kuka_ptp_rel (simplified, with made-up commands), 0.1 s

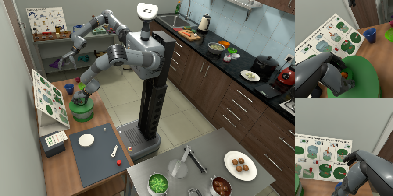R joints 23 103 -37 115 -100 27 -116, 524 -278 1056, 16 46 -87, 95 -32 1, 90, tips 17 -7 124, 28 100 125, 6 100 125, -13 40 66. L joints 113 32 -129 100 -134 18 -82, 520 -4 931, 1 -4 -100, -83 56 -3, 36, tips 29 -20 122, 26 -74 125, 6 -71 123, -14 -43 56. Torso joints 733. Base. Camera 698 1021 1892, -45 -60 -66, -86 51 12

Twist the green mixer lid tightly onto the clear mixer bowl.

R: PTP_REL {A1 0.02, A2 0.04, A3 0.03, A4 0.01, A5 0.11, A6 0.02, A7 -0.06}
R: GRIP(90.5)
L: PTP_REL {A1 -0.26, A2 0.17, A3 0.01, A4 -0.29, A5 -0.31, A6 -1.10, A7 -1.02}
L: GRIP(20.9)
